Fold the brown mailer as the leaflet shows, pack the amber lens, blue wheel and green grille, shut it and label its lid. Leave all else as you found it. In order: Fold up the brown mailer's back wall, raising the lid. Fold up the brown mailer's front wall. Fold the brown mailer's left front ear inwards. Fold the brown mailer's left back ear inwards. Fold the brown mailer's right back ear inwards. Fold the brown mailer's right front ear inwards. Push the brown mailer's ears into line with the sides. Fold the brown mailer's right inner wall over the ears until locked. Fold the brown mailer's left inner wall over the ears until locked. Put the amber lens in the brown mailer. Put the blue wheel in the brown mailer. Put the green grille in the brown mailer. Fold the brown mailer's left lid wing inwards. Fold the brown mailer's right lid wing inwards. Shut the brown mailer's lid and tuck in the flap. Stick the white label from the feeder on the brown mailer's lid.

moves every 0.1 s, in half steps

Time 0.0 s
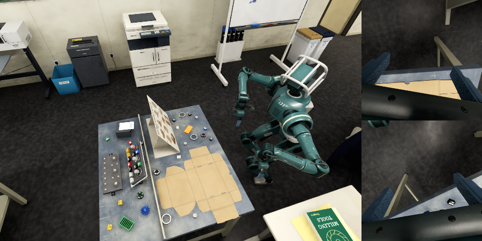C548 R612782504501600500499500400110e630725577 L627790405499600500498500400110e698753385

hold
R500496500 L500496500
R500486500e500486500 L500486500e500486500
R500472500e500470500 L500472500e500470500
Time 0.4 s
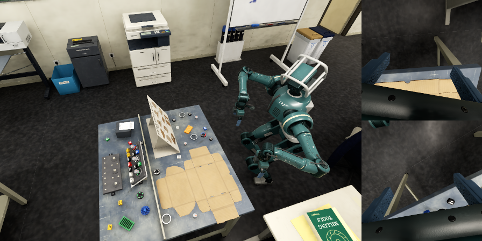C548 R612780504501600500499500400110e630724577 L627788405499600500498500400110e698752385

R500458500e500458500 L500458500e500458500
R500448500e502454499 L500448500e498456501
R500448500e502454499 L500448500e497456499
R500456500e500458500 L500456500e500458500
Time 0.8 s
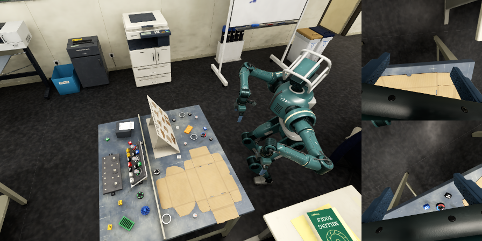C548 R612770504501600500499500400110e630714577 L627778405499600500498500400110e698743385

R500458500e500458500 L500460500e500458500
R500460500e500458500 L500460500e500458500
R500460500e500458500 L500460500e500458500
R500458500e500458500 L500458500e500458500
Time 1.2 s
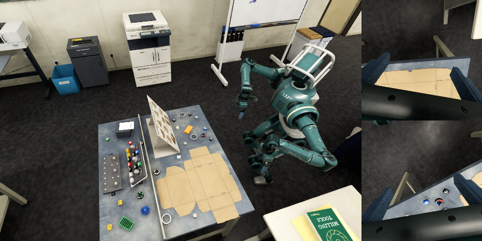C548 R612761504501600500499500400110e630705577 L627769405499600500498500400110e698734385

R500460500e500460500 L500460500e500460500
R500462500e500462500 L500460500e500460500
R500464500e500462500 L500462500e500462500
R500464500e500462500 L500464500e500462500
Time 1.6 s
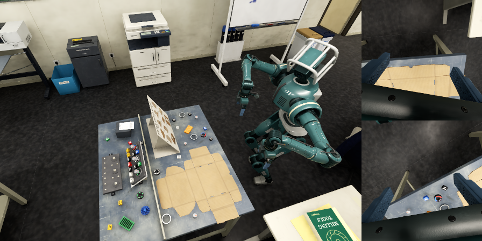C548 R612753504501600500499500400110e630697577 L627760405499600500498500400110e698725385

R500470500e498466501 L500472500e503464501
R500482500e498476501 L500484500e503474501
hold
hold
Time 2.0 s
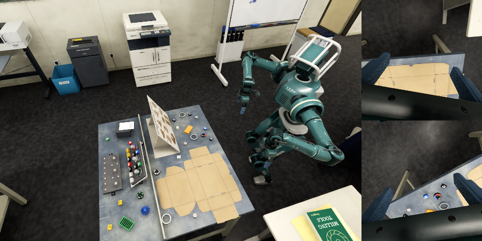C548 R612750504501600500499500400110e630692577 L627758405499600500498500400110e698720385

hold
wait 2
L500498500 B500501501
B502505503
B504510506
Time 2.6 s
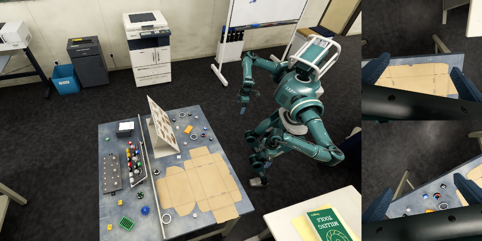C548 R612749503501600500499500400110e629692576 L627757404499600500498500400110e698720385

B506514510
B507519513
R500500500 B508523516
B510527519
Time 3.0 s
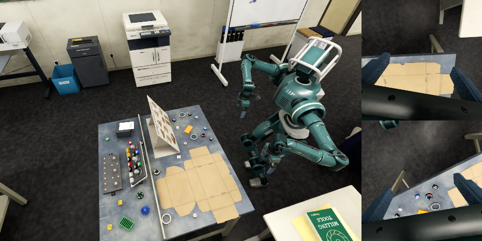C548 R609749492501600500503500400110e624692566 L629757394499600500502500400110e700720377

B511530521
B513533523
B513536524
B514538525
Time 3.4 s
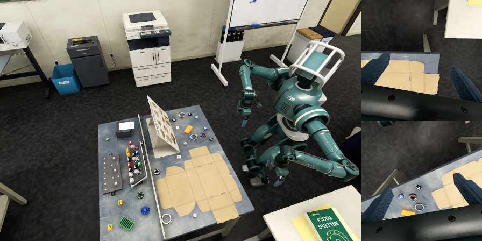C548 R606750472501600500509500400110e616692546 L632757374499600500509500400110e705720362

B514539526
B514538527
B514538527
B514538526
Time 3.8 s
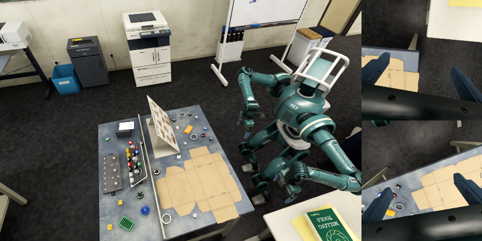C548 R604750447501600500517500401110e608692522 L638757352499600500516500401110e711720346

B513537525
B512535524
B512532522
B511529520
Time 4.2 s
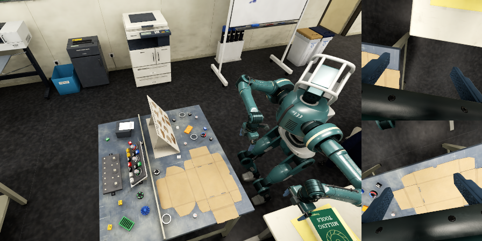C548 R604750424501600500524500403110e603692499 L645757332499600500523500403110e718720331

B510525518
B508522515
B506517512
B505513509
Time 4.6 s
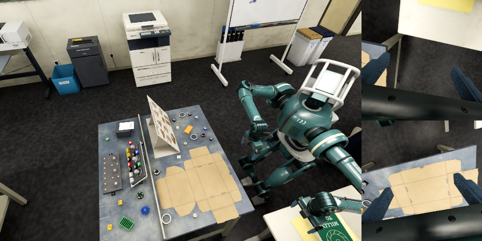C548 R605750410501600500528500404110e601692485 L649758319499600500528500404110e723720322

B503508506
hold
hold
hold
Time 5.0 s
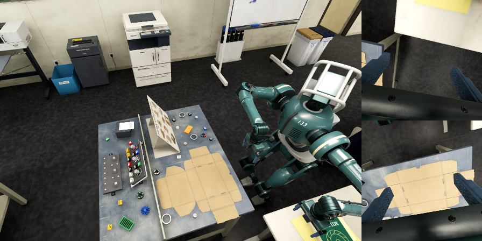C548 R606750407501600500530500404110e600692482 L651757317499600500529500404110e724720320

hold
hold
hold
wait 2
R502500499499502498500
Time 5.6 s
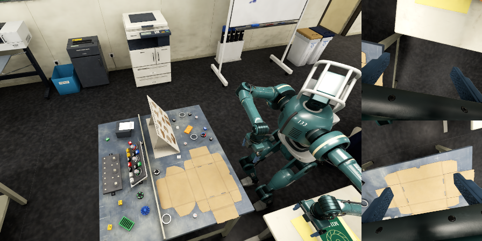C548 R606750407501600500529500404110e600692482 L651757317499600500529500404110e724720320

R506502494498504497500
R512502488493508492500
R518504483490514487500
R525502479487520482500e495510503
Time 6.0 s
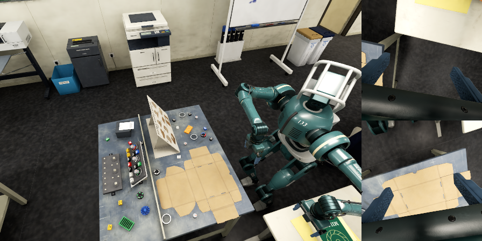C548 R609750404508600495521493403110e600694482 L651757317499600500529500404110e724720320

R531500470486526476500e497508502
R535498465484530472500
R540496461483536466500
R544488456481542460500e491524508
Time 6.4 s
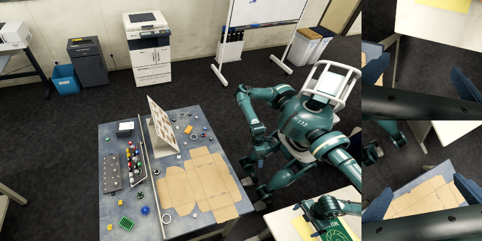C548 R616749396526594479495480402110e598697483 L651757317499600500529500404110e724720320

R544480452482548453500e491524508
R541470446484552445500e490528510
R537460444487556438500e490530510
R530452441489560430500e490536510
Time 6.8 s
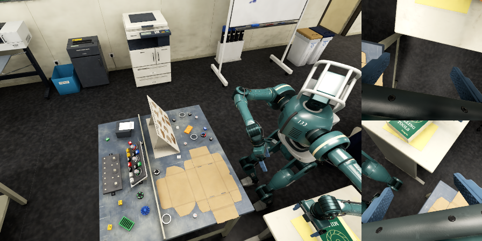C548 R625742385549575456449483416110e596702485 L651757317499600500529500404110e724720320

R520442440492562423500e490538515
R505432441496564414500
R487426445499566406500
R468424449503566399500
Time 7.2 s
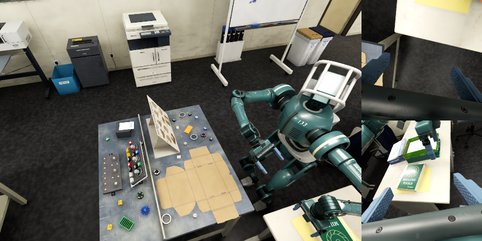C548 R625728373558538428418528449110e594711487 L651757317499600500529500404110e724720320

R448424454506562390500
R424430461506560383500
R401442469507558376500
R381456482507556369500
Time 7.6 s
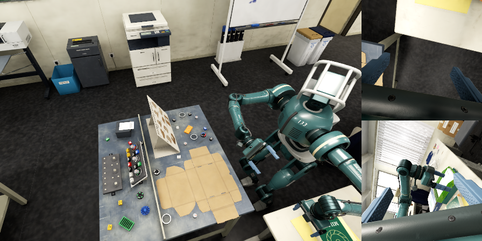C548 R607714365537500407458589483110e593720490 L651757317499600500529500404110e724720320

R364476493506552363500
R356500507502550360500
R348528521499548359500
R348554533495548357500
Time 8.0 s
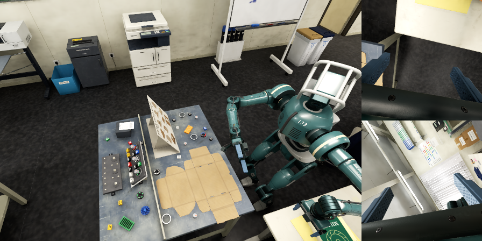C548 R576716367491487401551585484110e593730495 L651757317499600500529500404110e724720320

R355582545491548357500e508552521
R369606558488550356500
R383620570483552359500e510546522
R404630581481554363500e512544525
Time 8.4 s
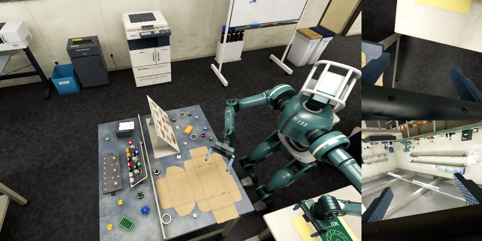C548 R550739380452510413588501452110e595740500 L651757317499600500529500404110e724720320

R420630593477556365500e511536531
R436618604474558367500e509528536
R453594606471558374500e507516540
R470566603468556385500e504506542
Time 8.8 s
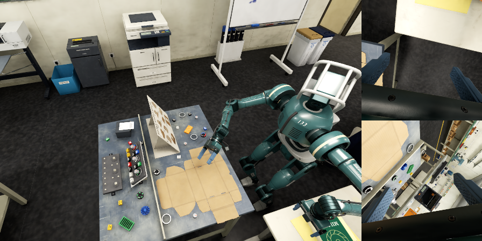C548 R538762402446546430525429434110e597747507 L651757317499600500529500404110e724720320

R484542595469552395500e504500542
R496522585470546404500e504496542
R507512575470542413500e503496537
R515504565473538418500e505496536
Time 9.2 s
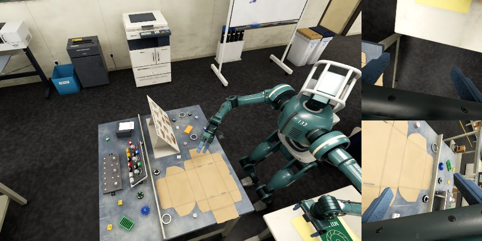C548 R537767419462564434452425455110e598747516 L651757317499600500529500404110e724720320

R521496560475534422500e504494535
R524486553477530428500e506494534
R527482547481526435500e506496531
R529478541482520441500e506496526
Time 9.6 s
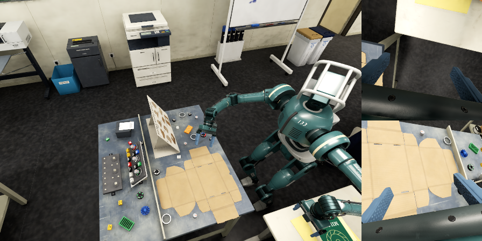C548 R543764430482568429413455479110e599746523 L651757317499600500529500404110e724720320

R528476537483516447500e505496525
R524474533486514452500
R523476528489512460500
R520478523490510467500
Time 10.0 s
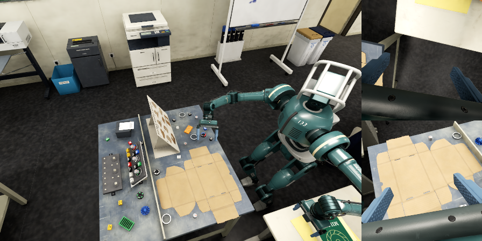C548 R548758437496565424402485492110e601745528 L651757317499600500529500404110e724720320

R518480519493506472500
R514482515494504478500
R509486511495502484500
R506494506498502492500
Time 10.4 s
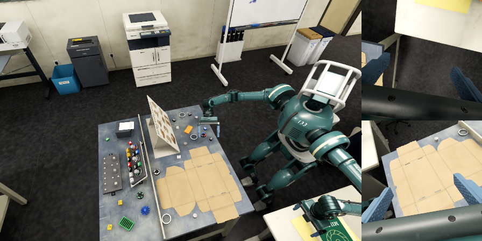C548 R550755440504562421400499495110e601745530 L651757317499600500529500404110e724720320

R502498503
R500500500500500500500
R500500500
hold
hold
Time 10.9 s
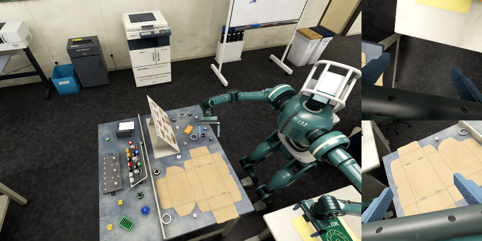C548 R550755440504562421400500495110e602745531 L651757317499600500529500404110e724720320

hold
L501502497
L502504492498500501500
L505506488495500503500
L507506484495500503500
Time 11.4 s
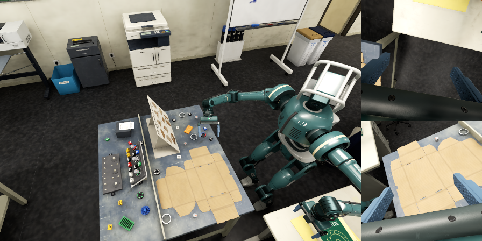C548 R550755440504562421400500495110e602745531 L651758315498600497529498404110e725721320

L507508480494500506500
L506512478494502506500e511524507
L506516478491502505500e513532506
L501518478491504505500e506534506
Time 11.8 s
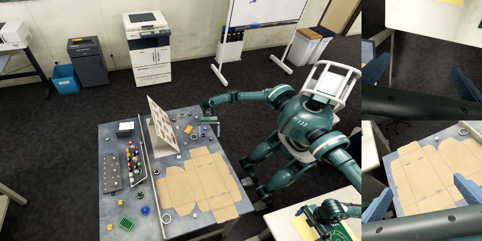C548 R550755440504562421400500495110e602745531 L653761310494600492528494404110e728726321

L500522479492506507500e507538508
L493524481491506508500e505544509
L489530485491506508500e501548509
L481534490493508508500e494554510
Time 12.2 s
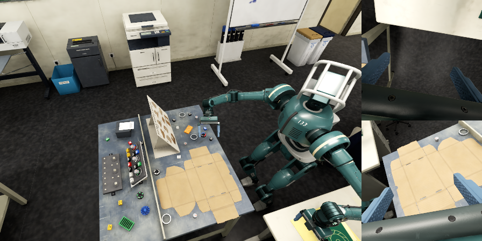C548 R550755440504562421400500495110e602745531 L651767307488598487524490403110e729734323

L472540495496508509500e488558512
L461546504497506511500e478564513
L449552516498506513500e470568515
L434552527499510514500e457570518
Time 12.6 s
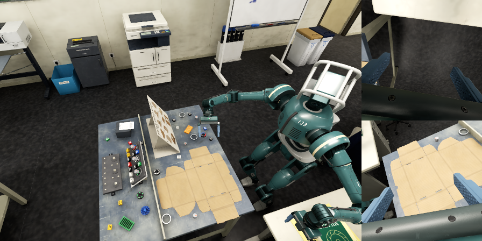C548 R550755440504562421400500495110e602745531 L642777308480597486520490402110e724747326

L420544537499514514500e446566518
L408536549496516514500e435560519
L400524558495518515500e426552520
L392512570496520516500e422544520
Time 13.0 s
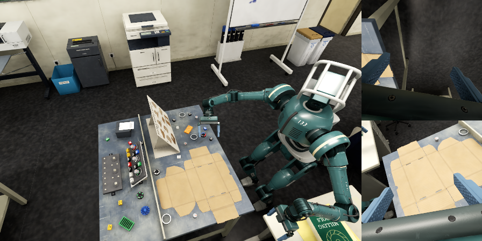C548 R550755440504562421400500495110e602745531 L622783319468594486508489401110e711760330

L390504578494522517500e416538523
L388496586494522517500e413530525
L389490595494522517500e411522526
L395482598494520517500e414512527
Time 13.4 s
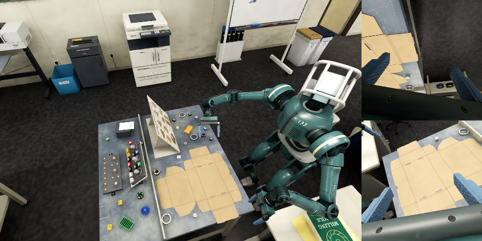C548 R550755440504562421400500495110e602745531 L598782338455589488494484401110e692767335

L405476599494520517500e421506527
L418472594493518516500e427500526
L428472588492516514500e435496524
L440470576492516514500e443492522
